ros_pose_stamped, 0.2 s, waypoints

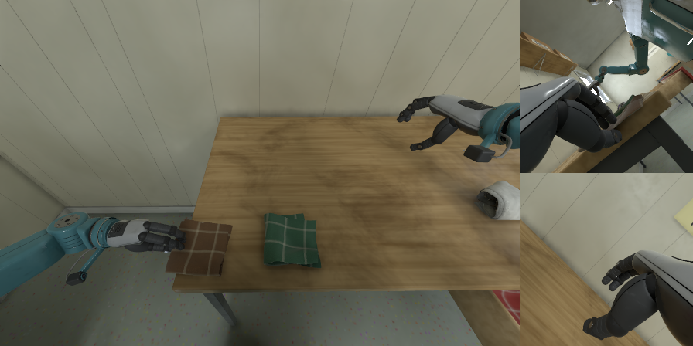R 596 -360 982, 49 8 -87, 85 15 50, 59, tips 15 10 124, 21 84 125, 4 84 125. L 396 190 805, 1 -79 -61, 0 61 -79, 11, tips 16 -33 124, 21 -58 126, 4 -60 125. Base. Head 0 45. Camera 211 0 1226, 71 0 -71, 0 -100 0
right_pose: {position: {x: 0.5956, y: -0.3600, z: 0.9818}, orientation: {x: 0.622, y: 0.739, z: 0.197, w: 0.168}}
right_gripper: {position: 0.0595}
right_thumb: {thumb_x: 0.0148, thumb_y: 0.0097, thumb_z: 0.1243}
right_index: {index_x: 0.0213, index_y: 0.0843, index_z: 0.1254}
right_middle: {middle_x: 0.0039, middle_y: 0.0839, middle_z: 0.1250}
left_pose: {position: {x: 0.3965, y: 0.1901, z: 0.8054}, orientation: {x: -0.003, y: 0.899, z: -0.439, w: 0.001}}
left_gripper: {position: 0.0112}
left_thumb: {thumb_x: 0.0157, thumb_y: -0.0329, thumb_z: 0.1243}
left_index: {index_x: 0.0208, index_y: -0.0578, index_z: 0.1256}
left_middle: {middle_x: 0.0044, middle_y: -0.0603, middle_z: 0.1251}
base: {forward: 0.0000, left: 0.0000, turn_left: 0.000}
head: {pan: -0.001, tilt: 0.784}

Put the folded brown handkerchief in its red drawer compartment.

right_pose: {position: {x: 0.5956, y: -0.3600, z: 0.9822}, orientation: {x: 0.622, y: 0.739, z: 0.197, w: 0.168}}
right_gripper: {position: 0.0599}
right_thumb: {thumb_x: 0.0149, thumb_y: 0.0094, thumb_z: 0.1243}
right_index: {index_x: 0.0213, index_y: 0.0845, index_z: 0.1254}
right_middle: {middle_x: 0.0040, middle_y: 0.0849, middle_z: 0.1250}
left_pose: {position: {x: 0.3963, y: 0.1885, z: 0.8079}, orientation: {x: -0.003, y: 0.898, z: -0.439, w: 0.001}}
left_gripper: {position: 0.0030}
left_thumb: {thumb_x: 0.0151, thumb_y: -0.0369, thumb_z: 0.1243}
left_index: {index_x: 0.0208, index_y: -0.0523, index_z: 0.1256}
left_middle: {middle_x: 0.0044, middle_y: -0.0552, middle_z: 0.1251}
